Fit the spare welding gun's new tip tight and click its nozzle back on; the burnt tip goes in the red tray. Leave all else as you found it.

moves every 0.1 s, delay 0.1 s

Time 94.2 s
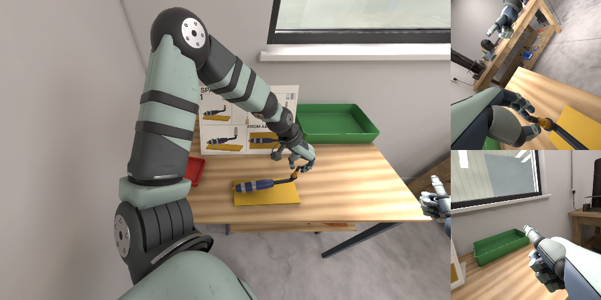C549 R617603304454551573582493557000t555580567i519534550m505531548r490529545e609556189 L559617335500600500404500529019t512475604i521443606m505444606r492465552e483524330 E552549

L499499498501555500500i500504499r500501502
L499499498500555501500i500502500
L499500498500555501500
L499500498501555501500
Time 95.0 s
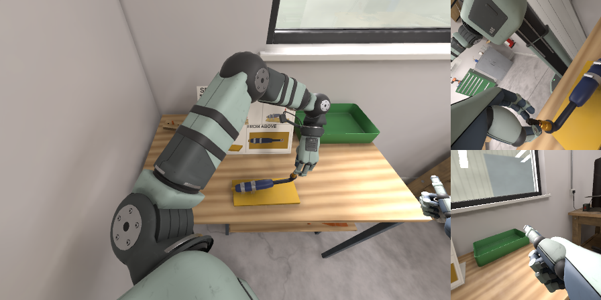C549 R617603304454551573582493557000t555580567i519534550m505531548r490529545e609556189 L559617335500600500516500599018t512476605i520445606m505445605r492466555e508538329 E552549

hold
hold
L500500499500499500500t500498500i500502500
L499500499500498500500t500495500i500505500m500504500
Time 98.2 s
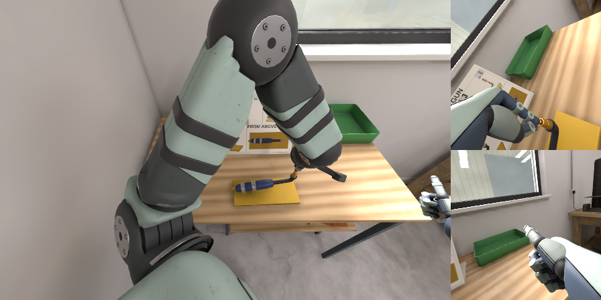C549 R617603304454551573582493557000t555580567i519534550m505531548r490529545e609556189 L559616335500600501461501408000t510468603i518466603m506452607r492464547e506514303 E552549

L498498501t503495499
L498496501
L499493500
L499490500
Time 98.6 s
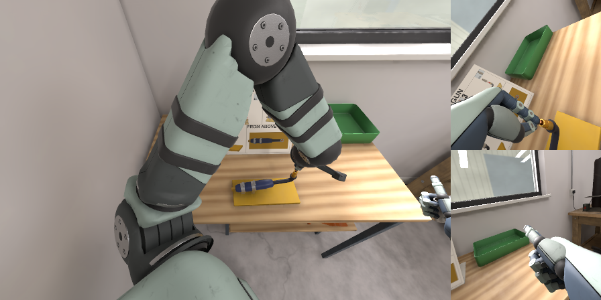C549 R617603304454551573582493557000t555580567i519534550m505531548r490529545e609556189 L558616335500600500461500408000t510467603i519465603m506452607r492464547e506513303 E552549

L499486500
L499485500
L498490499
hold
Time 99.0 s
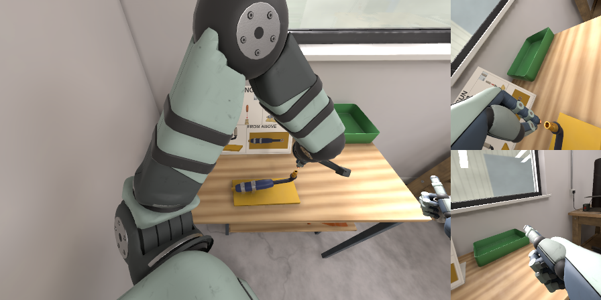C549 R617603304454551573582493557000t555580567i519534550m505531548r490529545e609556189 L559611335500600500461500408000t510467603i519464603m506452607r492464547e503511302 E552549

L499499500i499500500
hold
Lt502496499m499506497
L498497499t501499500m500502499
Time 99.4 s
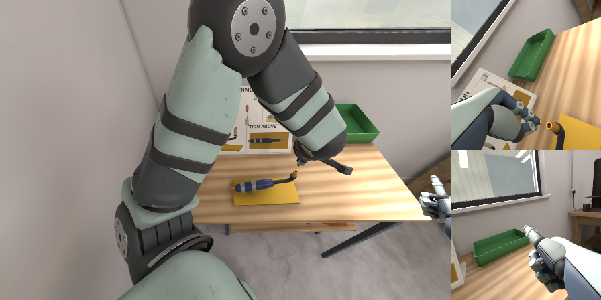C549 R617603304454551573582493557000t555580567i519534550m505531548r490529545e609556189 L559610335500600500460500408000t510467603i518465603m506452607r492464547e502511301 E552549

L497494498500503500500t501500500i501500500m501500500
L498495499500520500500t501501500i501499500m501500500
L498498501500538500500m500500499
L497500502500547500500t501501500i500498501e457508543
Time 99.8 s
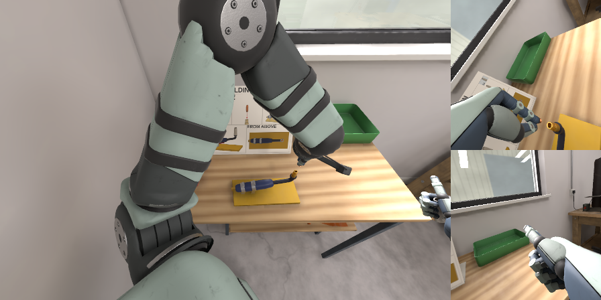C549 R617603305454551573582493557000t555580567i519534550m505531548r490529545e609556190 L559608335500600500450500413000t509468604i519465603m506450608r492464547e498510303 E552549

L497499503501549500500t501502500i501496502m499497499
L498499502501549500500t502506500i502490502m499494499r500501502
L499499500501550500500t503510501i502484502m499492498r500501504
L499500499501550501500t502513501i502478501m500491498r500501506
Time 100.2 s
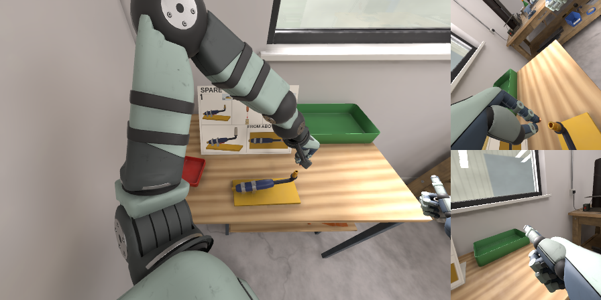C549 R617603304454551573582493557000t555580567i519534550m505531548r490529545e610556189 L559608335500600499406500466005t510471604i519462604m505446607r492465547e481514319 E552549

L499500499502549500500t502513500i501478499m500492498
L499500499501550500500t501508500i501479497m500495499r500501504
L499500499501550500500t501503500i498484497m501498499
L499500499501550501500t500499500m501501499r500500502
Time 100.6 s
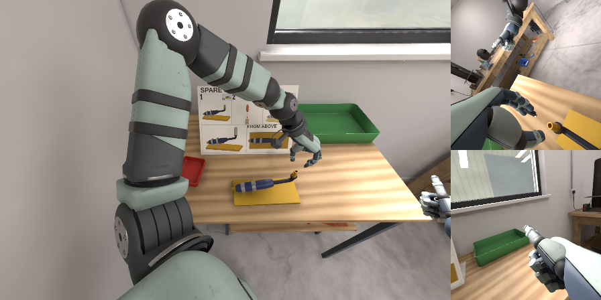C549 R617603304454551573582493557000t555580567i519534550m505531548r490529545e609556189 L559608335500600500407500537036t512485604i521438604m504434605r492466554e479521328 E552549

L499500498501549501500i497496500m501502500
L499500498500549501500i498501501
L499499498500549500500i498504502m501501501
L499500498500549500500i498506502m502500501
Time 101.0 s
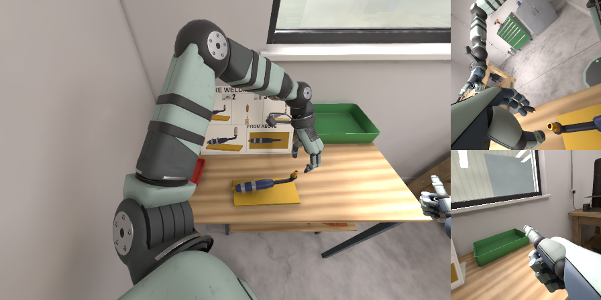C549 R617603304454551573582493557000t555580567i519534550m505531548r490529545e609556189 L559608335500600500456500590040t513485604i520427603m505437604r492466555e492528331 E552549

L498500497501546501500i499508501
L498500498501529501500i499509501
Li499509500
L498499499500501500500i498509500
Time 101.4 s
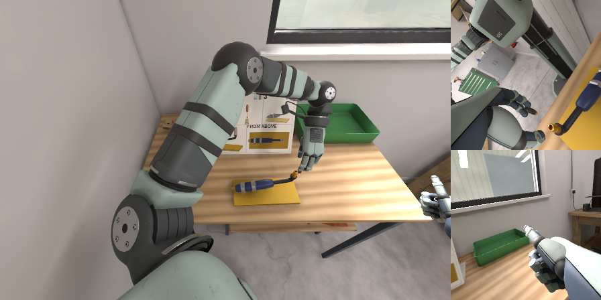C549 R617603304454551573582493557000t555580567i519534550m505531548r490529545e609556189 L559608335500600500515500599036t513484604i520432605m505439605r492466555e505534329 E552549

hold
Li498508499m501496501
Li498508499m501495501
Li498508499m502494501
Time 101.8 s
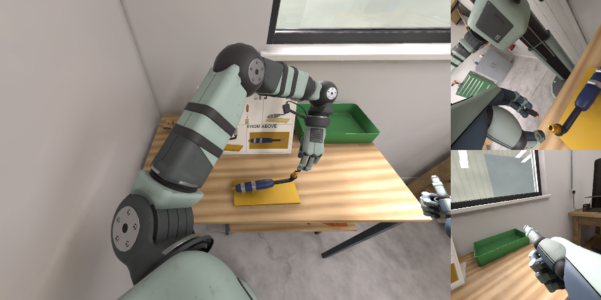C549 R617602304454551573582493557000t555580567i519534550m505531548r490529545e609556189 L559608335500600500516500599034t513484604i520435606m505440605r492466555e505534329 E552549

Lm502494501
L498499499m502498500
L498502500t500496500i500498500m500501500
L499508500t500495500
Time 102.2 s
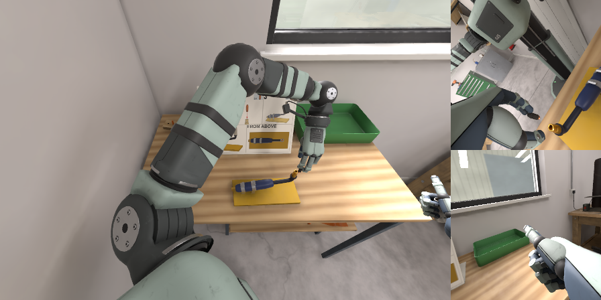C549 R617603304454551573582493557000t555580567i519534550m505531548r490529545e609556189 L559608335500600500516500599033t513484604i519442605m507435606r492466555e505534329 E552549

L500512500i501496501
L500512500t500496500
L499512500t500496500
L499512500t500496500
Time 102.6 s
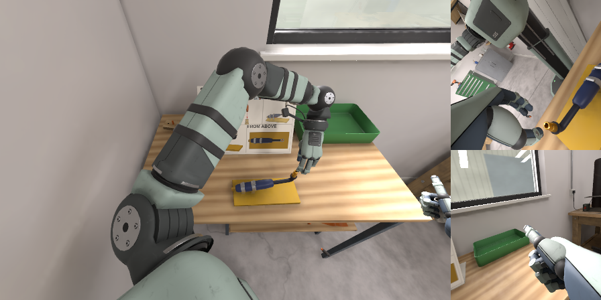C549 R617603304454551573582493557000t555580567i519534550m505531548r490529545e609556189 L559612335500600500516500599030t513479604i520438606m506436606r492466555e507536329 E552549

L499510500t500496500
L499507499t500497500
L499504499t500497500
L498501499500499500500t500497500
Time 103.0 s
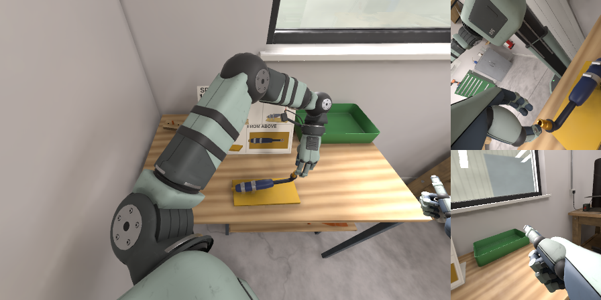C549 R617603304454551573582493557000t555580567i519534550m505531548r490529545e609556189 L559617335500600500516500599025t513475604i520438606m506436606r492466555e508538329 E552549

L498500500500497500500t500497500
L499499500500495500500t500497500
L499499499500493500500t500497500
L498499499500490500500t500497500
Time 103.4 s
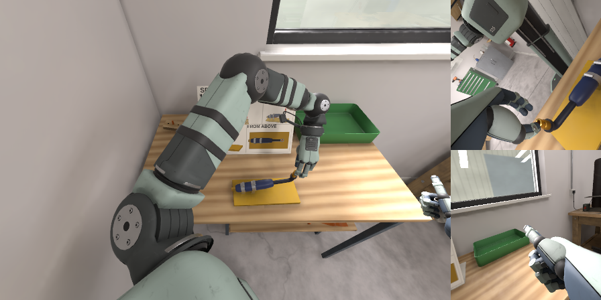C549 R617603304454551573582493557000t555580567i519534550m505531548r490529545e609556189 L559617335500600500512500599022t513471604i520438606m506436606r492466555e508538330 E552549

L498499500500476499500t500497500
L499499500500459499500t500497500
L498499500499450499500t500497500e462484509
L497499500499447499500t499497500
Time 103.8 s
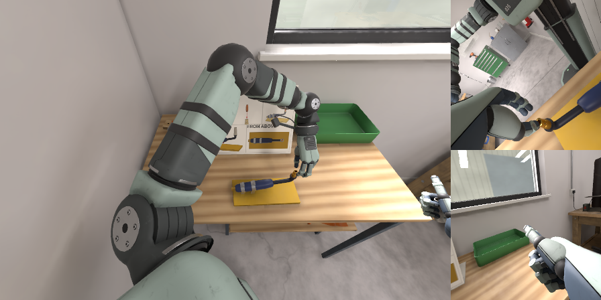C549 R617603304454551573582493557000t555580567i519534550m505531548r490529545e609556189 L559617335500600501477499597018t513468604i520438606m506436606r492466555e500534331 E552549

L498499500499447499500t499496500
L500499500500447499500t500499499i500503499m500502499
L500499500500447500500t501495498i500506499m499505499r500500499
L500498500500446500500t500499500i500503500m500502500r500501500e486486491
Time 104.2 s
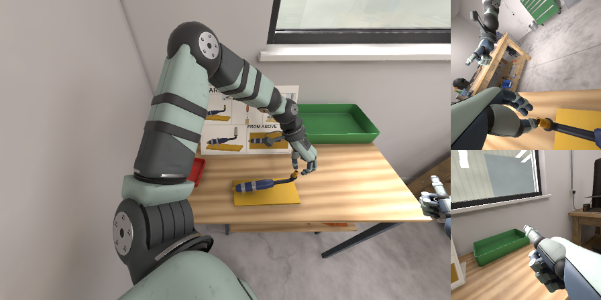C549 R617603304454551573582493557000t555580567i519534550m505531548r490529545e609556189 L559618335500600500415500553014t512464604i520439606m506437605r492466555e485527332 E552549

L500498499500446499500i500504500m500504500r500501500
L500498499500447499500i500504500m500504500
L500498499500448499500i500505500m500505500
L501499499500448499500i500504500m500504500r500499500
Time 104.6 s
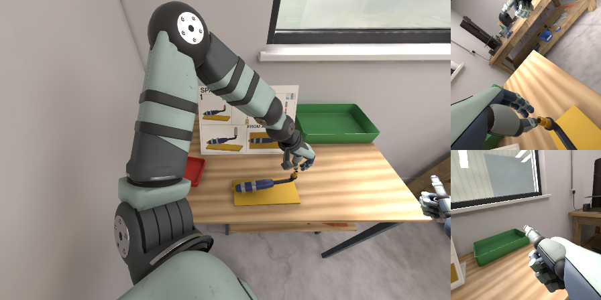C549 R617603304454551573582493557000t555580567i519534550m505531548r490529545e610556189 L559617335499600500405499468007t513463604i520445605m505442605r492467555e487518323 E552549

L501499498499448499500i500504500m500504500
L501499498499448499500i500505500m500505500
L500498498500460499500i500505500m500505500
L499497499500480499500i500505500m500505500
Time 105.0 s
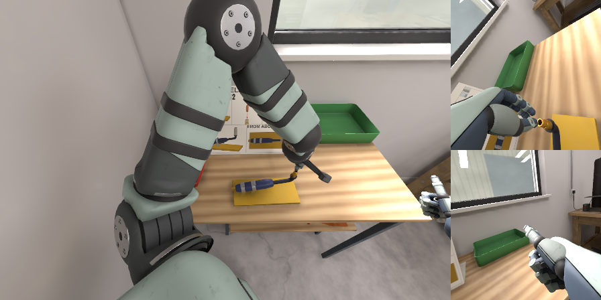C549 R617603305454551573582493557000t555580567i519534550m505531548r490529545e609556189 L559617336499600500445499417003t513464604i520450605m505447605r492466555e501515310 E552549

L498497501i500505500m500505500
L497498502500499500500i500505500m500505500
Li500504500m500505500
Lm500505500
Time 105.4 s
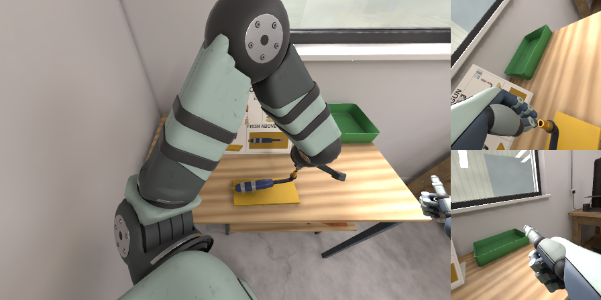C549 R617603304454551573582493557000t555580567i519534550m505531548r490529545e609556189 L559616336500600500460500408000t512464604i520455606m505453605r492466555e505515306 E552549

Lt501495499i499503499m500501499
Lt501491497i499505498m500503498r500500498
Lt501495498i499503499m500501499
L498499499t501495498r500500497
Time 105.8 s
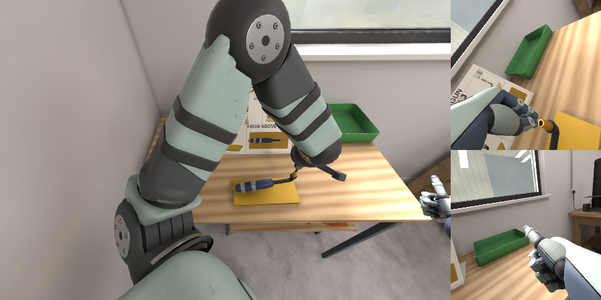C549 R617603304454551573582493557000t555580567i519534550m505531548r490529545e609556189 L559616336500600500461500408000t512463604i520457606m506456605r492466554e505515306 E552549

Li499503499
Lr500500498
L499499500
hold
E498501
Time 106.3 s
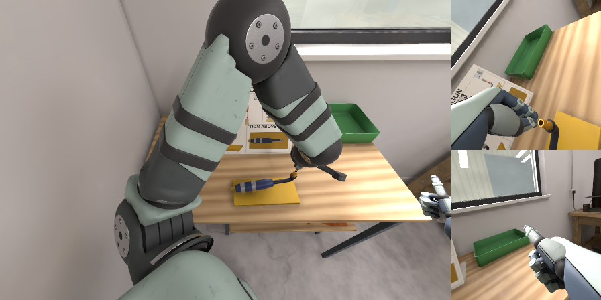C549 R617603304454551573582493557000t555580567i519534550m505531548r490529545e609556189 L559616336500600500460500408000t512463604i520457606m506456605r492466551e505515306 E552549

E485503
E461507
E430513
E400519
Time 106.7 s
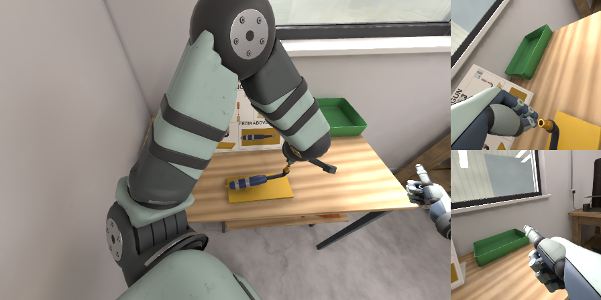C550 R610602315448551568577493564000t555580567i519534550m505531548r490529545e612555199 L549616341500600500469500405000t512463604i520457606m506456605r492466551e499514306 E547550

E373524
E353528
E340530
E336531
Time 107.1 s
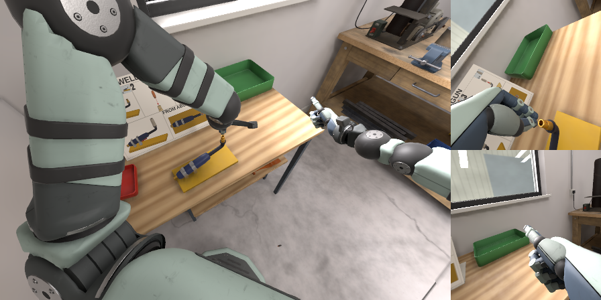C555 R552601360420551532533493594000t555580567i519534550m505531548r490529545e614554262 L487614352500600500522500402000t512463604i520457606m506456605r492466551e461513296 E516555

E340530
E352528
E373524
E400519
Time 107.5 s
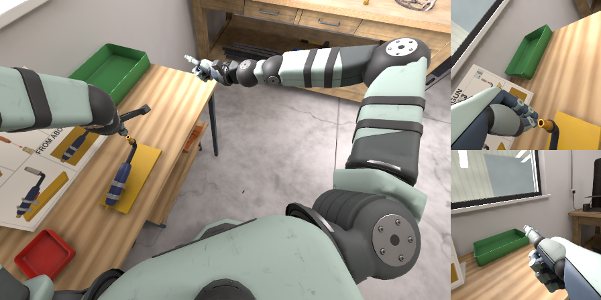C563 R454599364420551470461493592000t555580567i519534550m505531548r490529545e565552333 L411612314500600500582500443000t512463604i520457606m506456605r492466551e430510256 E473563

E432512
hold
hold
hold
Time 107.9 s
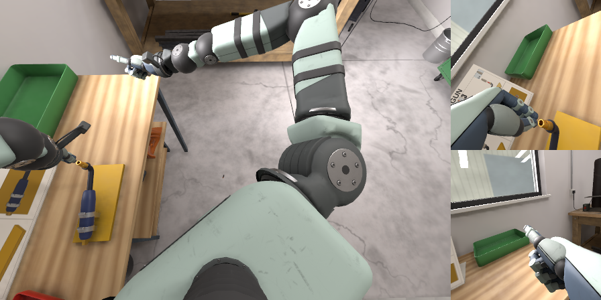C566 R426598351428551453442493581000t555580567i519534550m505531548r490529545e541551346 L396611293500600500593500462000t512463604i520457606m506456605r492466551e427510240 E460566

hold
hold
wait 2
L500487499501500500500t501497499i500502499m500501499
L499476500503501502500t500503500i500496500m500496500r500500501
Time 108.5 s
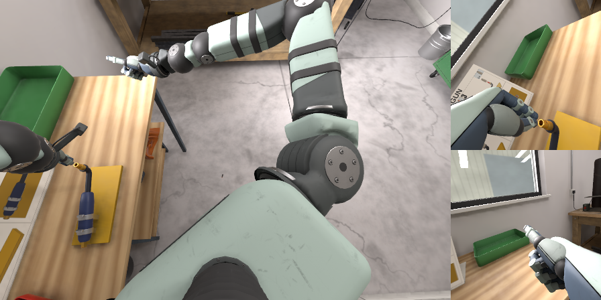C566 R425598351429551452441493580000t555580567i519534550m505531548r490529545e540551346 L396611291500600500593500463000t512463604i520457606m506456605r492466551e427510239 E460566

L497475502509504506500t500511500i501488501m500490500r500500503
L494482505516507511500t500514500i500485501m500489500r500500504
L491487507521509514500i500490499
L490490509523510516500i499496499
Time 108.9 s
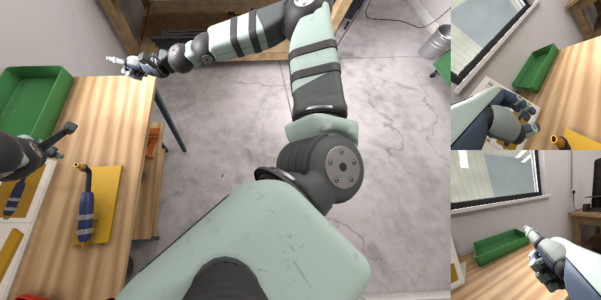C566 R425598351429551452441493580000t555580567i519534550m505531548r490529545e540551347 L392601295487597521588521457018t512475604i520444606m506445605r492466555e428506233 E460566

L489491509523509516500
L490492509523509516500
L491492508521509514500
L493493507519508512500
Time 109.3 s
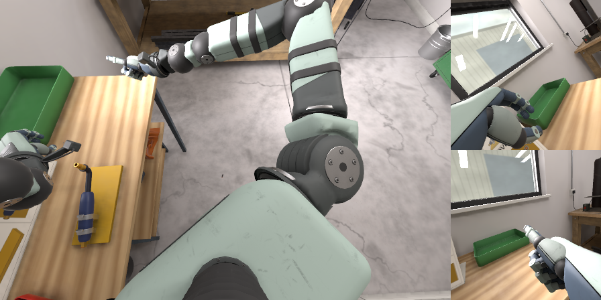C566 R425598351429551452441493580000t555580567i519534550m505531548r490529545e540551346 L388598300472580553574553458021t513478604i520443605m506444605r492466555e422511235 E460566

L494495505515506510500
L495496503511504508500e500507513
L498496502506503505500e506502511
Le504501506
